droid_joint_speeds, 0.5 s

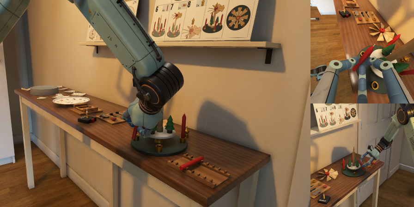R joints 36 18 114 65 70 -31, 434 -83 83, 39 69 -62, 73 -63 -25, 12, tips 0 -17 147, 11 7 146, -10 6 146. Torso joints 124. Base. Camera -22 -582 305, 71 67 -22, 69 -72 4

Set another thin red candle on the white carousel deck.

[-0.09, 0.04, 0.46, 1.05, 0.14, -1.01, 1.00, 0.000, 0.000, 0.000, 0.000, 0.000, 0.000, 0.000, 0.000, 0.000, 0.000, 0.000, 0.000, 0.000]
